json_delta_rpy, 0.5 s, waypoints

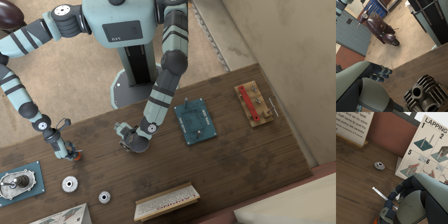R 538 -285 112, 0 37 -93, 100 -2 -1, 0, tips 15 31 90, 16 44 91, 6 36 57, -8 35 51. L 503 -34 186, -1 0 -100, 75 66 0, 81, tips 13 10 103, 18 -89 104, 3 -90 105, -11 -90 102. Base. Camera 802 117 1335, -31 2 -95, 12 99 -2

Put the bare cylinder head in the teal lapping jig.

{"right": {"position": {"x": -0.2, "y": 0.3, "z": 0.2}, "thumb": {"thumb_x": 0.3, "thumb_y": 1.9, "thumb_z": -1.1}, "index": {"index_x": 0.0, "index_y": -1.4, "index_z": -0.8}, "middle": {"middle_x": -0.1, "middle_y": 0.0, "middle_z": 0.4}, "ring": {"ring_x": 0.0, "ring_y": 0.1, "ring_z": 0.0}}, "left": {"position": {"x": 0.0, "y": -1.8, "z": -111.7}, "rotation": {"roll": -0.1, "pitch": -0.4, "yaw": 0.5}}, "base": {"forward": -0.1, "left": -0.2, "turn_left": 0.0}}
